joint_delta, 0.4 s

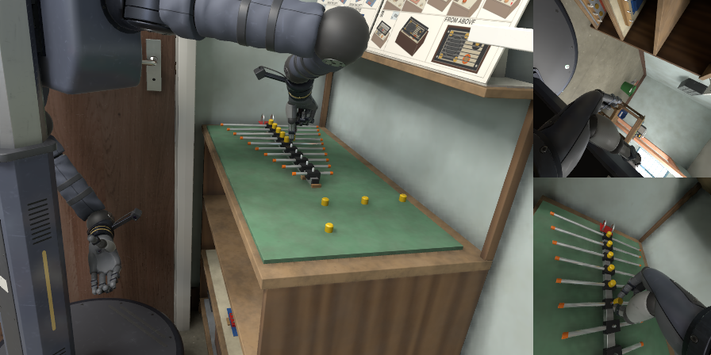R joints 80 71 -101 116 54 -41 39, 499 -280 876, -1 0 -100, 93 36 -1, 3, tips 15 34 124, 16 60 125, 6 45 63, -10 43 56, -22 41 51. L joints -6 4 -58 43 104 -70 12, 0 -103 621, -67 -57 48, 5 61 79, 96, tips 15 12 123, 21 -106 124, 4 -106 125, -13 -107 122, -28 -104 102. Torso joints 695. Base. Camera -488 -865 1217, 77 51 -38, 58 -81 9

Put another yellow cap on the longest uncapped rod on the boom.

R488494502494482507520497t501511496i502490496m500500500r500500500l501499501 L500500500499500500500500 B500500500
